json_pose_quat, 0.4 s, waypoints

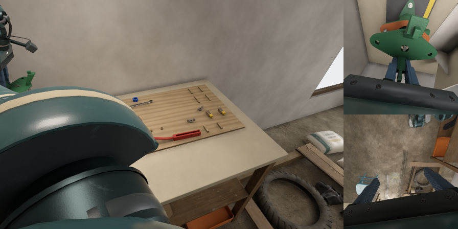R 357 -382 369, 0 0 -100, 0 100 0, 110. L -89 796 278, -33 9 -94, -26 -97 0, 18. Base. Head 54 40. Camera 79 70 558, 45 62 -64, 81 -58 0
{"right": {"position": [0.357, -0.382, 0.369], "rotation": [0.000, 0.000, 1.000, 0.000], "gripper": 0.110}, "left": {"position": [-0.089, 0.796, 0.278], "rotation": [0.023, -0.977, 0.127, 0.170], "gripper": 0.018}, "base": [0.000, 0.000, 0.000], "head": [0.949, 0.700]}

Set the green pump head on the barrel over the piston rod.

{"right": {"position": [0.357, -0.382, 0.368]}, "left": {"position": [-0.088, 0.795, 0.269], "rotation": [0.019, -0.977, 0.123, 0.174], "gripper": 0.000}, "head": [0.947, 0.700]}
